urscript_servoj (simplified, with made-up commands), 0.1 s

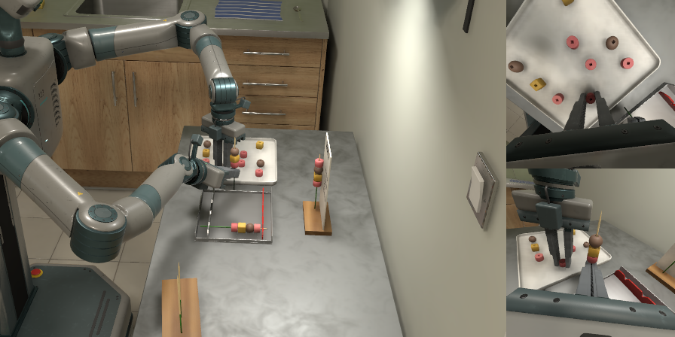R joints 76 47 -92 121 -148 30 50, 638 -29 61, 54 72 -43, 80 -60 0, 2. L joints 98 21 -104 97 96 -78 127, 601 56 17, 0 0 -100, 80 -60 0, 22. Torso joints 577. Base. Camera 695 -1573 1005, 0 86 -51, 100 2 3
right: servoj([1.3278, 0.8150, -1.6026, 2.1127, -2.5879, 0.5152, 0.8671])
right: rq_move(252)
left: servoj([1.7174, 0.3718, -1.8192, 1.6984, 1.6840, -1.3606, 2.2220])
left: rq_move(212)
set_torso([0.577])
set_base([0.000, 0.000, 0.0000])

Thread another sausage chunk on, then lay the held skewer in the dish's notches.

right: servoj([1.3285, 0.8134, -1.6069, 2.1103, -2.5844, 0.5167, 0.8656])
right: rq_move(255)
left: servoj([1.7269, 0.3726, -1.8131, 1.6988, 1.6939, -1.3694, 2.2205])
left: rq_move(216)
set_base([0.000, 0.000, 0.0004])
